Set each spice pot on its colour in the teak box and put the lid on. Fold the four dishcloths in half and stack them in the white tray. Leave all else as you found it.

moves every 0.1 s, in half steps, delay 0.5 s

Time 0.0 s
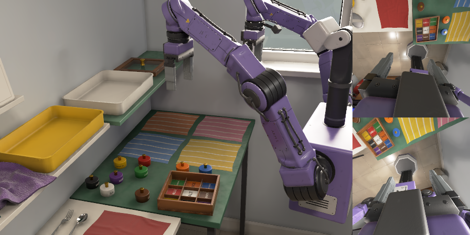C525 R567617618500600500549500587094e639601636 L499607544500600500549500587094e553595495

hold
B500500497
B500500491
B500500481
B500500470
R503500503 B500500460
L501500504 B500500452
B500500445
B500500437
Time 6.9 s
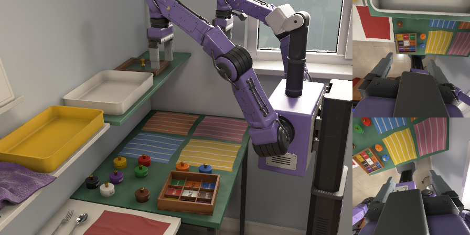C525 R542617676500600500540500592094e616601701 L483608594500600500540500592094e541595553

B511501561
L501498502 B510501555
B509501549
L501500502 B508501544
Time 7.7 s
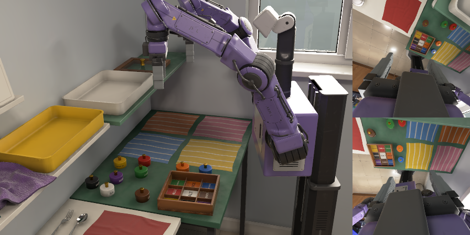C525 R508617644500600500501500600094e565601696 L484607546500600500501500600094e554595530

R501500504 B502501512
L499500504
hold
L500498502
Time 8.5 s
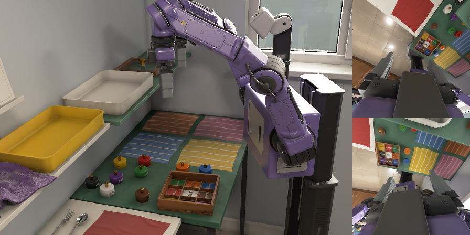C525 R499617631500600500488500599094e547601688 L489608531500600500488500599094e561595524

R500516500e500516500 L500516500e500516500
R500534500e500534500 L500532500e500534500
R500552500e498550502 L500552500e502548498
R500564500e497558506 L500564500e507552491
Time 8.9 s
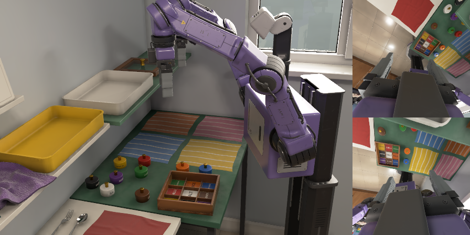C525 R499617631500600500488500599094e547601689 L489607531500600500488500599094e561595524

R500560500e498556504 L500562500e507552493
R500556500e498554502 L502558500e503552496
R502548500e502550498 L502550500e500552502
R500538500e505546491 L502538500e493554509
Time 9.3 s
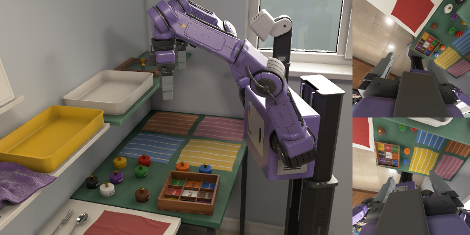C525 R499620631500600500488500599094e546603689 L489611531500600500488500599094e561597524

hold
hold
hold
L500500500
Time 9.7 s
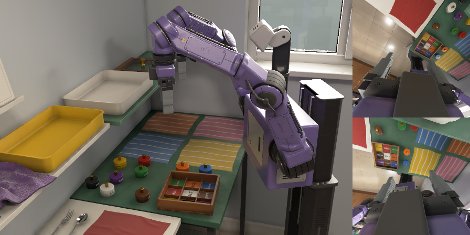C525 R499631632500600500488500599094e546613690 L489621531500600500488500599094e562606523

hold
hold
R500512498500498500500
R502524498500496502494
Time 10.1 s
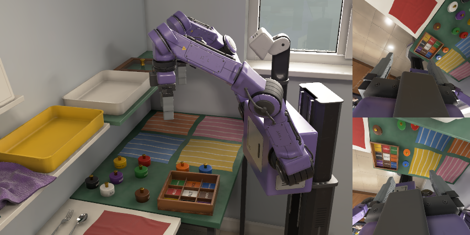C525 R499634631500600500488500599094e547619688 L489625531500600500488500599094e561613524

R502542496500494502500
R499556494498490504491
R499574492498488504500e467544540
R499588492499486506493e463554545
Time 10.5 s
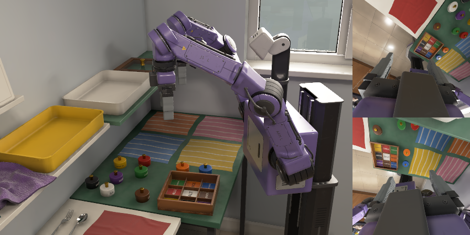C525 R499634631500600500488500599094e547619688 L489625531500600500488500599094e561613524

R499600490499484506500e461560545
R499608490499482506493e465562543
R499612488497480506500e466562538
R499614488497480506492e470562536
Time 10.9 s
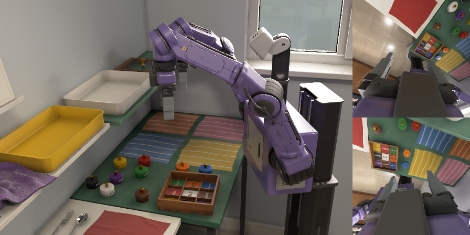C525 R499641631498600500484500599081e545622692 L489625531500600500488500599094e561613524

R499614488497482506500e472562532
R499616490497482506493e475562527
R499614488497482506500e477560525
R499614488497480506493e481558522
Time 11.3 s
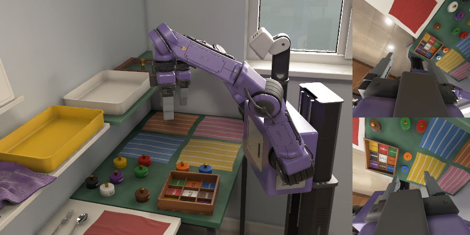C525 R499658629495600499474500597067e538631699 L489625531500600500488500599094e561613524

R499612488497482506500e480558519
R499610490497482506494
R501600490497484506500
R501590492497486504497
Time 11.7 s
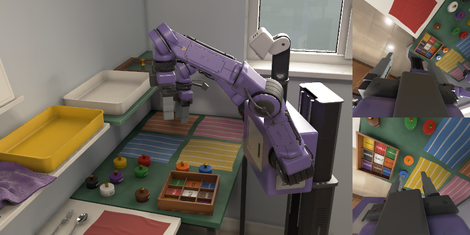C525 R498678627491600497464500593052e533641705 L489625531500600500488500599094e561613524

R501576492497488504500
R499562494498490504500
R500548496498492502500
R500536498498494502500e494526503
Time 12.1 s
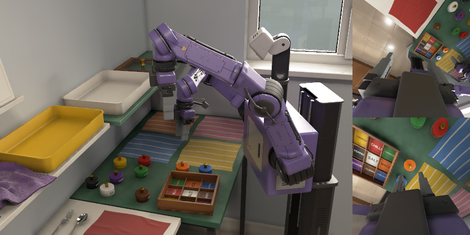C525 R498697625488599494454500589039e530651708 L489625531500600500488500599094e561613524

R500522498e496518502
hold
hold
hold
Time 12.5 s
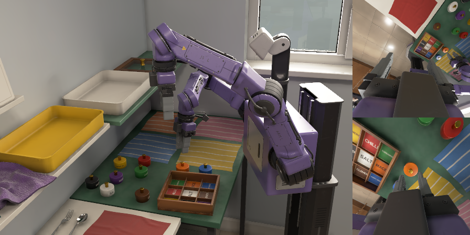C525 R498710624486599492448500585036e528657709 L489625531500600500488500599094e561613524

R500508498500500500497
R500518498
R500532496
R500540496500498500500
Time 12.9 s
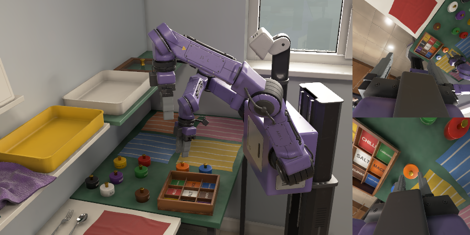C525 R498714624485598491446500584036e528660710 L489625531500600500488500599094e561613524

R499544494
R500542496
R500536498500500500500
R500528500
R500522500
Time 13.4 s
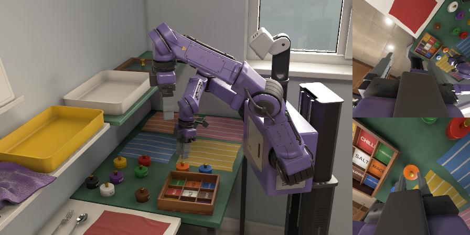C525 R498716623485598491446500584033e527661710 L489625531500600500488500599094e561613524

R500516500
hold
hold
R502502500500500500467
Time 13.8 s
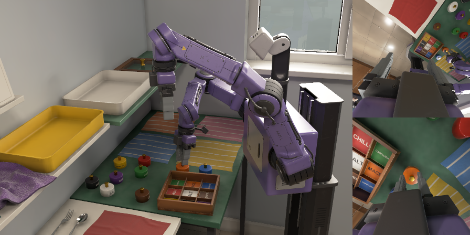C525 R498723623486599491445500584033e526664709 L489625531500600500488500599094e561613524

hold
hold
R500504500
Re498510500
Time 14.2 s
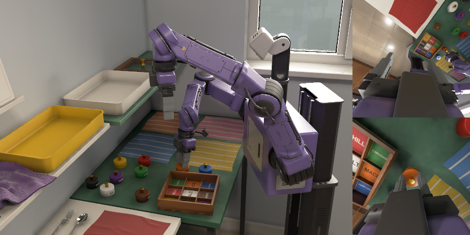C525 R498726623485598491446500584033e525665709 L489625531500600500488500599094e561613524

hold
hold
hold
hold
R500492500
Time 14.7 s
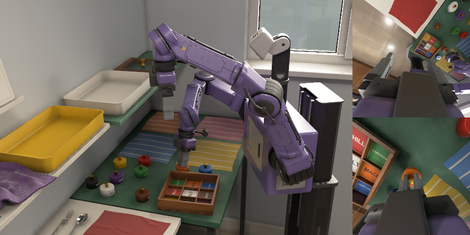C525 R498726623485598491446500584014e525664709 L489625531500600500488500599094e561613524

R500480500
R500462500
R502446498
R507432487
R509426473
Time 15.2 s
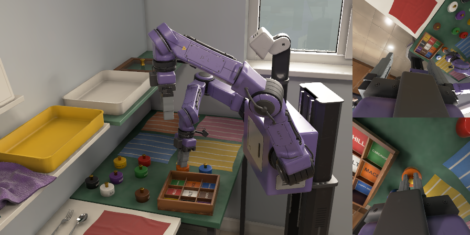C525 R498726623486599491446500584014e525666709 L489625531500600500488500599094e561612524

R516434452e477460458
R522450433
R529472420
R530486416
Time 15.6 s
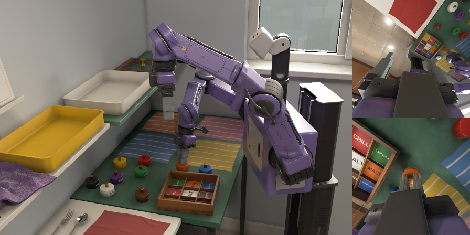C525 R498721623486598490446500584014e526663709 L489625531500600500488500599094e561613524

R531496420
R527500426e468480431
R523506437
R520512445
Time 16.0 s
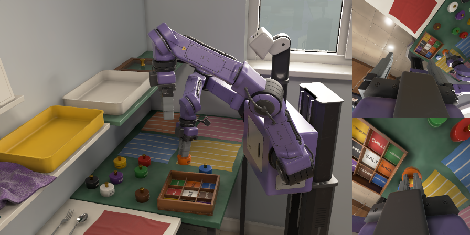C525 R500710616486599491446500584014e523656704 L489625531500600500488500599094e561613524

R515518458
R511522471
R506522483
R503520494
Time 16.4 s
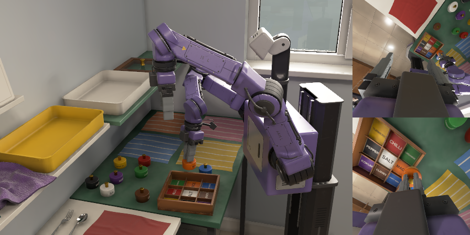C525 R504709604486599491446500584014e517650691 L489625531500600500488500599094e561613524

R502514498
hold
R500502500
hold
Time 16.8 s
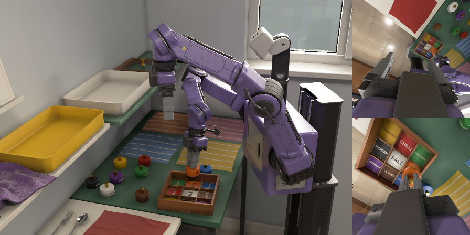C525 R508711594486599491446500584014e513649683 L489625531500600500488500599094e561613524

hold
R500502500
R500506500
R500510500
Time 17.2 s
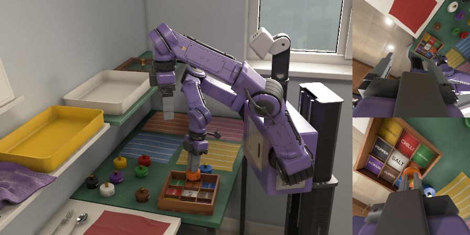C525 R508714593485598491446500584014e513650682 L489625531500600500488500599094e561613524

R500512500
R500514500e494512501
R500514502e494514501
R500514502
R500514500
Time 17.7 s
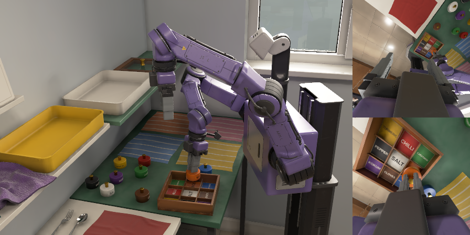C525 R508715593486598491446500584014e512650682 L489625531500600500488500599094e561613524

R500514500
R502514500
R500514500
R500514500
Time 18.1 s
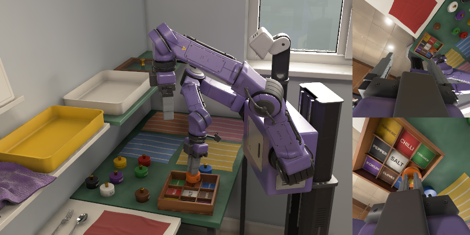C525 R508717593486599491446500584014e512652682 L489625531500600500488500599094e561612524

R500514500
R500514500
R500514500
R500514500
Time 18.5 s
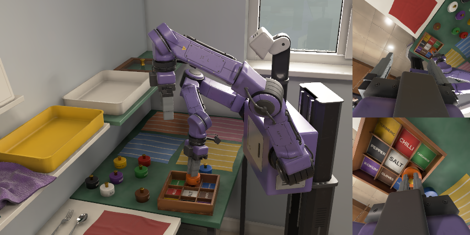C525 R508720593485598491446500584014e511653681 L489625531500600500488500599094e561612524

R502514502
R502514502
R500512500
R500500500
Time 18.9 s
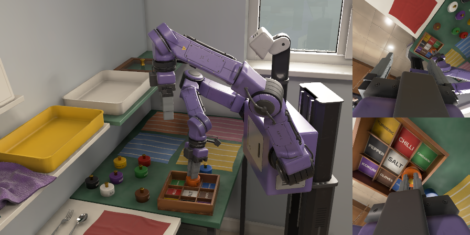C525 R508722593486599491446500584014e511654681 L489625531500600500488500599094e561612524

hold
hold
hold
hold
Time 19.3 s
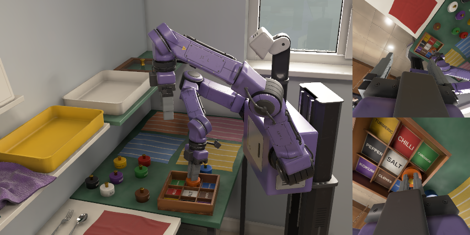C525 R508724593485598490446500584014e510655681 L489625531500600500488500599094e561612524

hold
R500500500500500500511
hold
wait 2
R500490500
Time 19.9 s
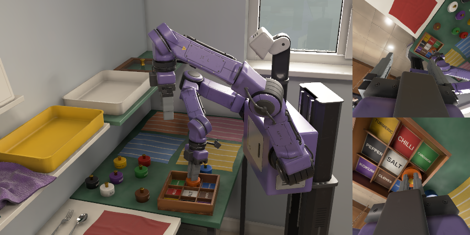C525 R508724593485598490446500584014e510655681 L489625531500600500488500599094e561612524

R500476500
R502460502
R505448509502500498503
R518450530503498496500e520480530
R531458553507496491500e526488547
